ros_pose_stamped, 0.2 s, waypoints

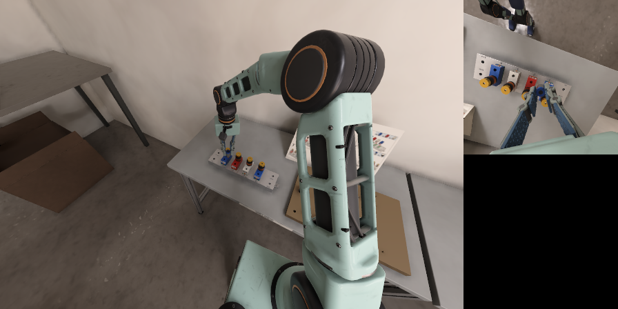R 422 374 148, -1 -1 -100, -50 87 -1, 19. Base. Head 24 50. Camera -10 166 694, 59 26 -77, 40 -92 0
pose: {position: {x: 0.4215, y: 0.3739, z: 0.1482}, orientation: {x: 0.257, y: -0.966, z: 0.004, w: 0.004}}
gripper: {position: 0.0190}
base: {forward: 0.0000, left: 0.0000, turn_left: 0.000}
head: {pan: 0.413, tilt: 0.874}

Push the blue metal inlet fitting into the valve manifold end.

pose: {position: {x: 0.4346, y: 0.4231, z: 0.1409}, orientation: {x: 0.257, y: -0.966, z: 0.001, w: 0.000}}
gripper: {position: 0.0110}
base: {forward: -0.0001, left: -0.0002, turn_left: 0.000}
